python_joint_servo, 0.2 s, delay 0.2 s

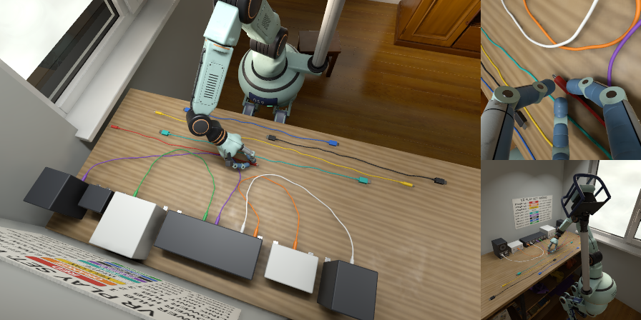R joints 13 18 108 48 62 47, 439 59 810, 0 63 -78, -2 -78 -63, 17, tips 0 -16 146, 15 8 147, -14 8 146. Torso joints 97. Base. Camera 794 190 1649, -38 -18 -91, -31 95 -6
arm.servo_j([0.220, 0.322, 1.892, 0.839, 1.074, 0.822])
arm.gripper.move(0.017)
arm.move_thumb(0.000, -0.016, 0.146)
arm.move_index(0.015, 0.008, 0.147)
arm.move_middle(-0.014, 0.008, 0.146)
torso.move(0.097)
base.move(0.000, 0.000, 0.000)

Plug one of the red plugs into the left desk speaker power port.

arm.servo_j([0.211, 0.344, 1.903, 0.857, 1.046, 0.799])
arm.gripper.move(0.018)
arm.move_thumb(0.000, -0.016, 0.147)
arm.move_index(0.015, 0.008, 0.146)
